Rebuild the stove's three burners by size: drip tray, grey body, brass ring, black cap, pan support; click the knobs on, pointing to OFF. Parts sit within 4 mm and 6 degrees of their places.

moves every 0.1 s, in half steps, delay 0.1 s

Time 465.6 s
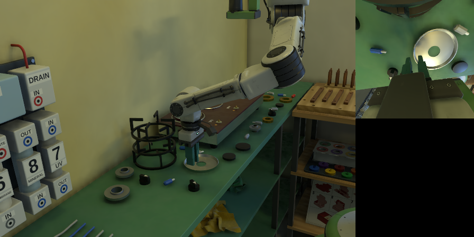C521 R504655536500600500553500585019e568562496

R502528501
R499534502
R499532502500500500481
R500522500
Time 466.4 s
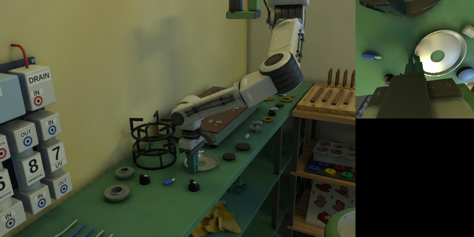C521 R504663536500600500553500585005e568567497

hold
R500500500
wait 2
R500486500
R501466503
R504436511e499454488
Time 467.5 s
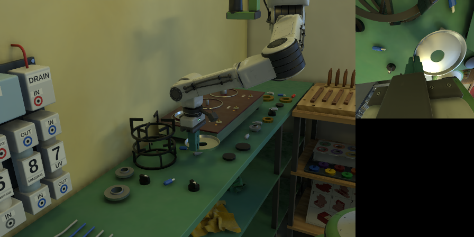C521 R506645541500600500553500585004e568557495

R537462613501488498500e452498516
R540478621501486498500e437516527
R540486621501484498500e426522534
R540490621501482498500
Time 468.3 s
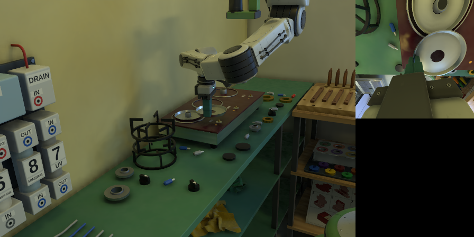C521 R523632593500600500531500595004e540563510

R541490619500480500500e412542612
R540490621500478500500e420544623
R538490620502478501500e431542631
R539490618502480501500e443534639
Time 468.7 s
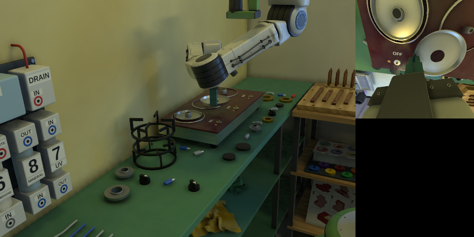C521 R532630619500600499516501599004e521572534

R541490619500482500500
R541490622501484498500e462514646
R541492622503484499500e468488647
R540494621502486501500e480486642
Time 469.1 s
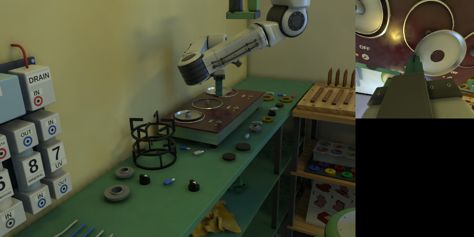C521 R541628645500600499503501600004e510578566

R540500621502488501500e499500639
R537510613502492501500e512508623
R532516597503496499500e518508601
R521516569503498499500
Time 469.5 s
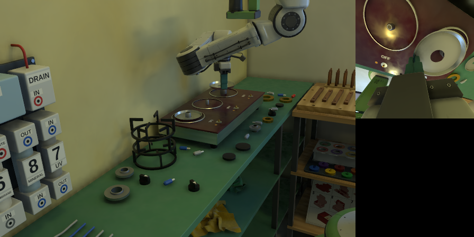C521 R549629670500600499495501600004e509577596

R511514541
R504508518
hold
hold
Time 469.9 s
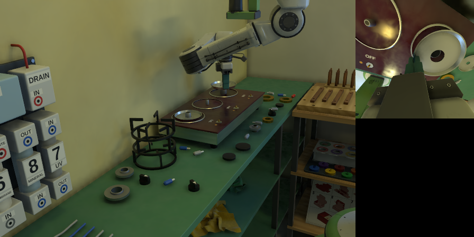C521 R552632678500600500494500600004e512579606

hold
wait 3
R500508500
R498520499
R498532499
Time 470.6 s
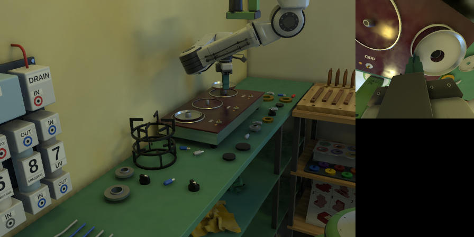C521 R552633678500600500494500600004e512579606

R500536500
R500530500
R500522500
R500512500
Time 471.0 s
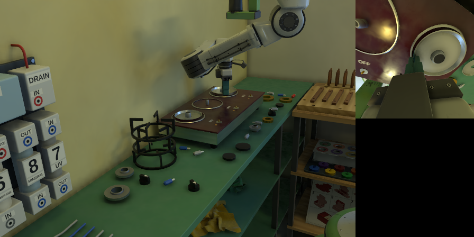C521 R552640678500600500494500600004e513583605

hold
hold
R500500500500500500511
hold
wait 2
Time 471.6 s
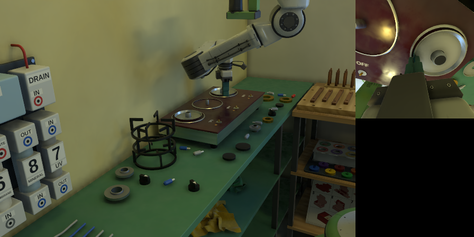C521 R552641678500600500494500600004e514584604

hold
hold
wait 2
R500484500e496486504
R503468504
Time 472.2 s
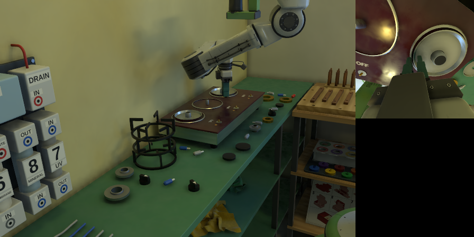C521 R552641678500600500494500600015e514584604

R511460519500502500500
R520462539500506500503
R533474568499518502500
R543492591500528500500e531478599
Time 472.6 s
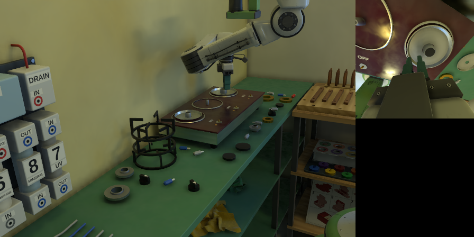C521 R554633684500600500498500600015e513580610

R550504601500536500500e541478604
R547508602502540501500e549480599
R547516602502542501500e558486594
R546526600500540500500e565492589
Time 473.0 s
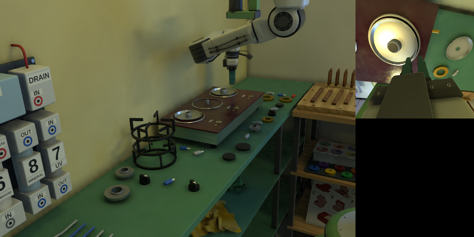C521 R563634703500600500521501598018e522575632

R545544597500536500500e575500583
R542562591503532499500e578508571
R536572579503524499500
R531570567502516501500
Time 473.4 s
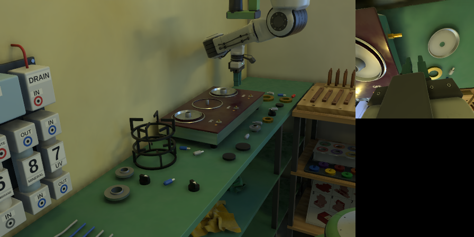C521 R574645726500600499549501587018e538575650

R522552549
R513534531
R504516513
R501506503
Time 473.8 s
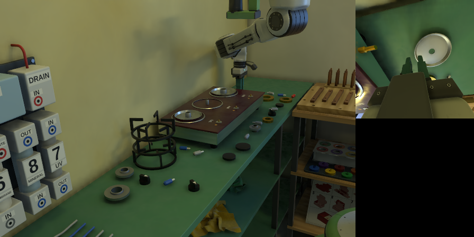C521 R579655735500600499553501585018e553577659

hold
hold
hold
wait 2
R501514503
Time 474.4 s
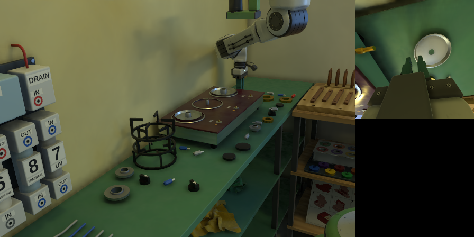C521 R578655735500600500553500585018e553578659

R503528504
R504534502
R502530501500500500481
R499518502
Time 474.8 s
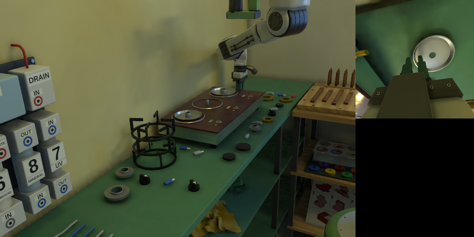C521 R579661736500600500553501585018e556580659

R500508500
hold
hold
hold
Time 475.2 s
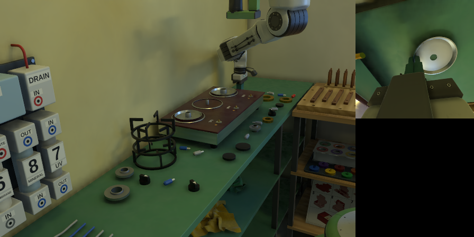C521 R579663736500600500553500585004e557581659

hold
R500486500
R500470496
R492444480e451480482
R482426460e425476467
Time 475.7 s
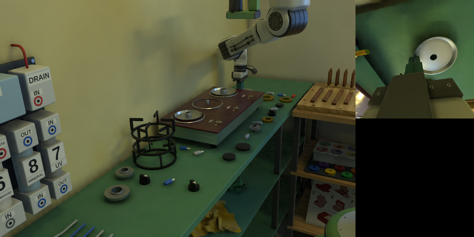C521 R579658735500600500553500585004e556580659

R470418435e407476449
R463422418e404480433
R456428406e407482426
R451436401e414484418
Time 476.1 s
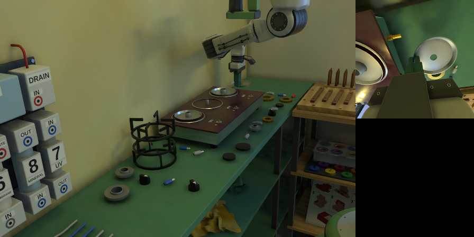C521 R573644723500600501553500585004e537575649

R445452396e420488410
R443466391e429496401
R439476391e435500393
R436482391e442500388
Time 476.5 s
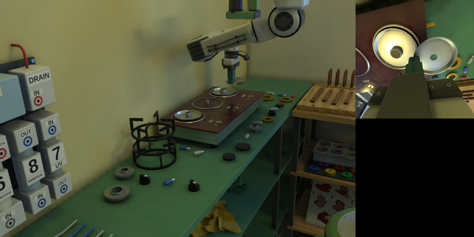C521 R560632698500600501553500585004e520573630

R432486391e451494385
R431486393e459494378
R427488396e467492375
R425490397e477490374
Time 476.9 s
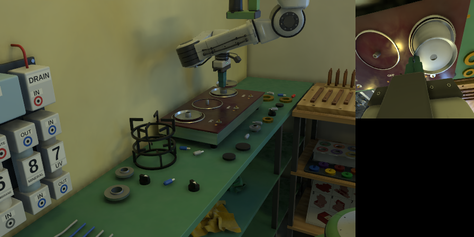C521 R548630678500600500553500585004e509572605

R422494398e486488372
R422500402e496488375
R428508412e504490390
R437514425e509492408
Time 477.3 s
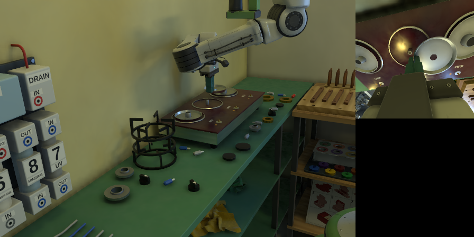C521 R529629654500600500553500585004e506570578

R455516448
R472514470
R488508489
R497502496
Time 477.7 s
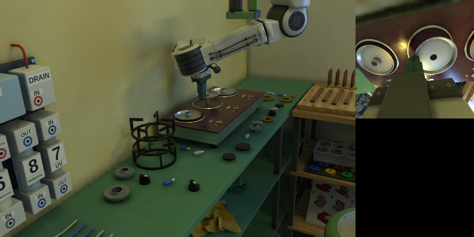C521 R520632644500600500553500585004e508569563

hold
hold
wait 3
R500508500
R500520500
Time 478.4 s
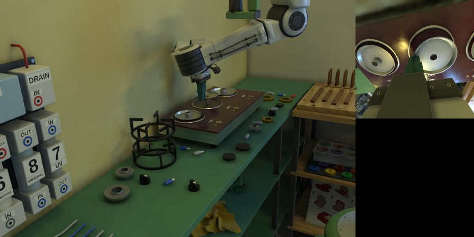C521 R520632644500600500553500585004e508570563

R500532500
R500536500
R500532500
R502522501
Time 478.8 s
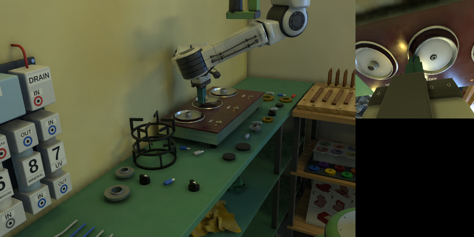C521 R520638644500600500553501585004e509573563

R500510500
R500502500
hold
hold
R500500500500500500511
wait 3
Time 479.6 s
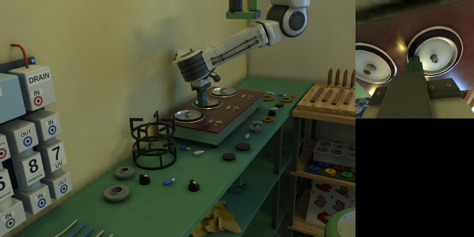C521 R520641644500600500553500585004e510575563

hold
hold
hold
hold
R500484500
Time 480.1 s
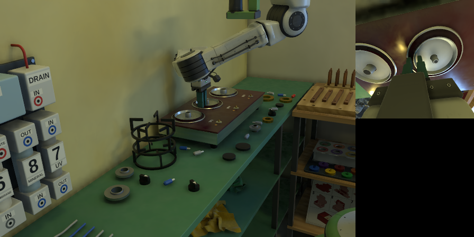C521 R520641644500600500553500585015e510575563

R504470500
R524462497502498501500e494480499
R549464496502496501540
R582474492503492504540
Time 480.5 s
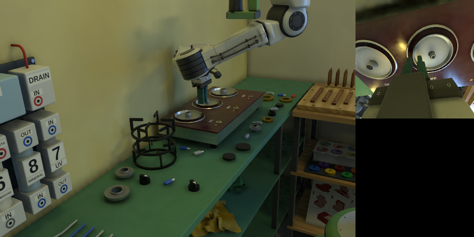C521 R522636644499600500552500585015e509572562

R608488490504486506540
R620496489504482509540
R623502488504480509540e507540553
R624508489504480509500e498520584
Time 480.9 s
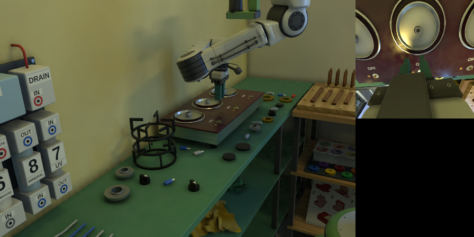C521 R540633642496600502546500589027e509576566

R622512490503482508500e490498616
R613518490501484507500e498496633
R600522488502488505500e510500631
R573520492e514496601
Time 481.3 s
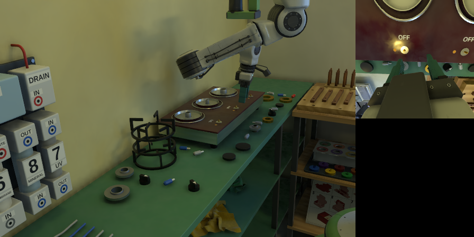C521 R566635640488599504533500594062e509579589

R545514496e513504558
R519508498e507506522
R507502499e500502504
hold
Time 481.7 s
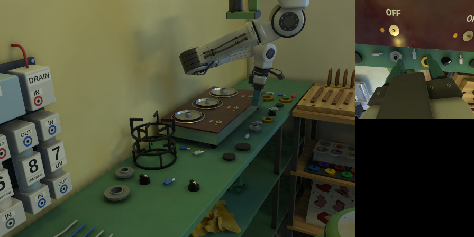C521 R580639638486599504530500596062e512579604

hold
B500501500
B497507500
B493517501
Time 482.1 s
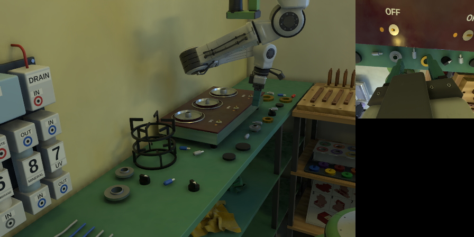C521 R580639638486599504530500596062e512579604

R499498497 B489527501
B487532501
B487532500
B489527500
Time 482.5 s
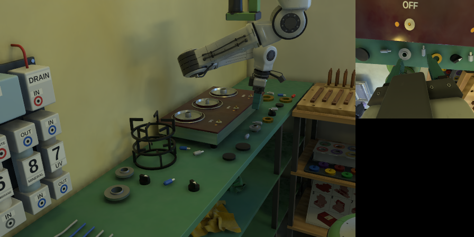C521 R578639628486599504529500596062e509579592

B493518501
hold
hold
B500500500
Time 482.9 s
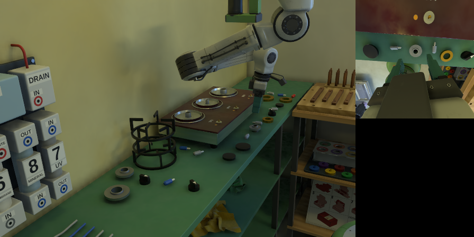C521 R576639617486599504529500596062e508579583

hold
hold
hold
R500514500
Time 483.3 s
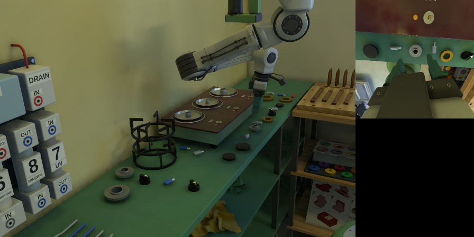C521 R576639618486599504529500596062e508579583

R500530500
R500550500
R500564500e508520488
R497570501e508520488
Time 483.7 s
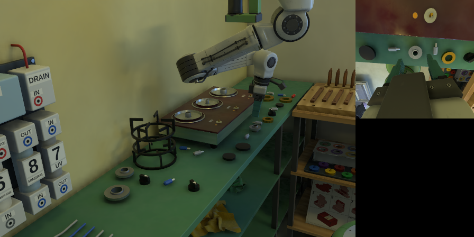C521 R576645618486599504529500596062e509582582

R497570501e507520490
R497556501
R495536502500500500474
R497518501
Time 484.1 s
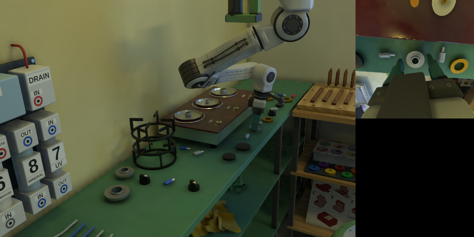C521 R576660618486599504529500596062e510586580

R500508500
hold
hold
hold
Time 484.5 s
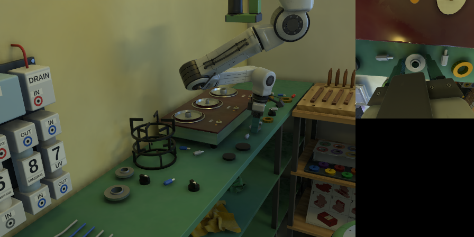C521 R575662618486599504529500596052e511587579

hold
hold
hold
R500484500
R500464500
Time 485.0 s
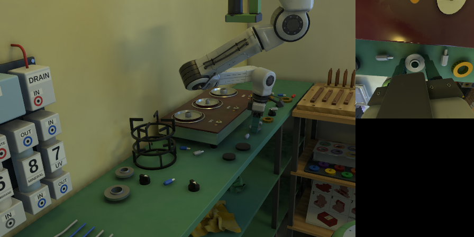C521 R575662618486599504529500596048e511587579

R496434503e486472506
R489410508e481458511
R478398518500502500500e476446508
R464404527500504500500e474438503
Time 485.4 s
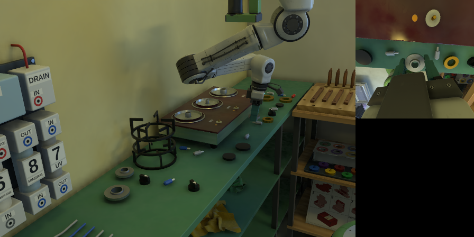C521 R574646619487599504529500596048e508581580

R439430545500508500500e473432486
R417454561500512500500e476430477
R406468571500516500500e478436473
R401472576500520500500e483448476
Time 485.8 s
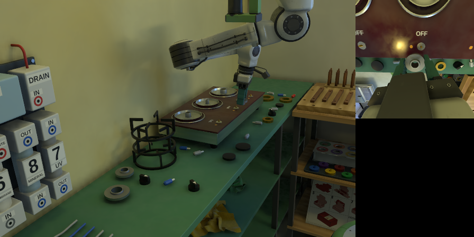C521 R560633630487599505536500593048e502567578

R400478577500520500500e488456485
R400486577502520501500e492464494
R406498571502516501500e496478500
R417508561502512501500
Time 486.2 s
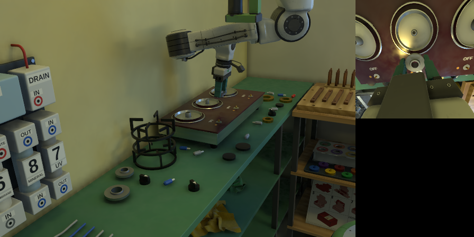C521 R538629646488599507549500587047e500557575

R442514544
R467514526
R486508511
R496504503
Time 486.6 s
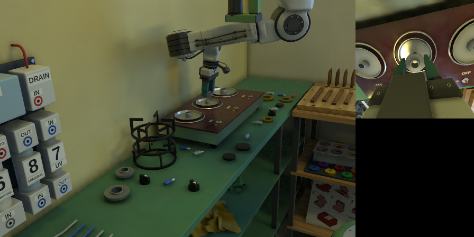C521 R527631655488599508553500585047e500558576

hold
hold
hold
R500498500
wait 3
R500508500
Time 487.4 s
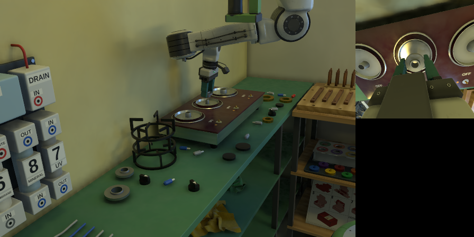C521 R527632655488599508553500585047e500558577

R500520500
R500530500
R500534500
R500528500e503510504
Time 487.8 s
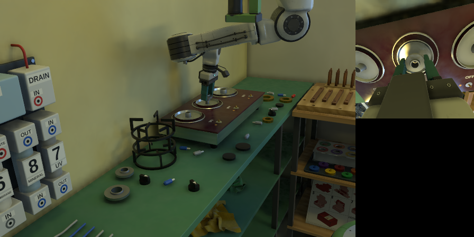C521 R527636655488599508553500585047e501560577

R500518500
R501508498
R503502499
hold
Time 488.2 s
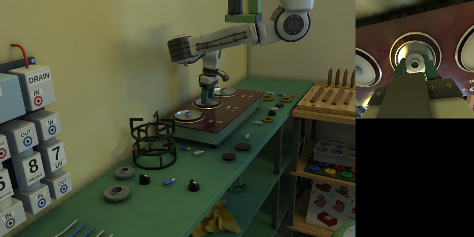C521 R527640655488599508553500585047e501562577

hold
R500500500500500500512
hold
hold
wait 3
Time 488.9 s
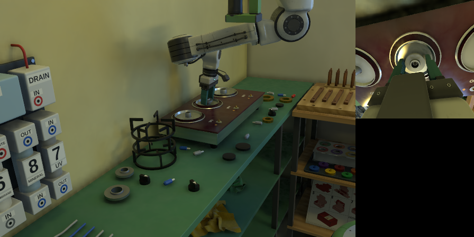C521 R527640655488599508553500585059e501562577

hold
hold
R500482500
R499466497
R486456479500502500500
